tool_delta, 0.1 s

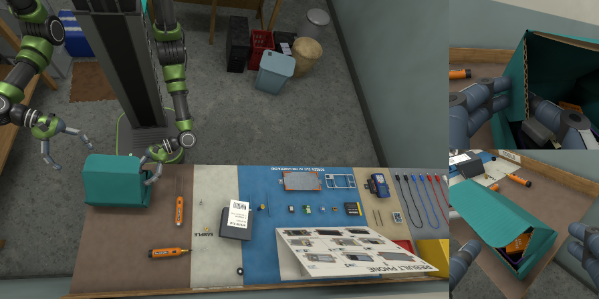R -422 753 285, 58 54 -61, -69 -7 -72, 95, tips 0 -56 146, 12 56 147, -12 56 147. L -214 847 238, -43 8 -90, -90 -6 42, 1, tips 0 -3 141, 12 -21 146, -12 -22 146. Base. Camera 958, 11 91 41, 99 -12 0

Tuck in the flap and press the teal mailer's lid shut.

R546479530493479500500t500500500i500500500m500500500 L499500501500500500499t500492496i500509497m500509497 B500500500
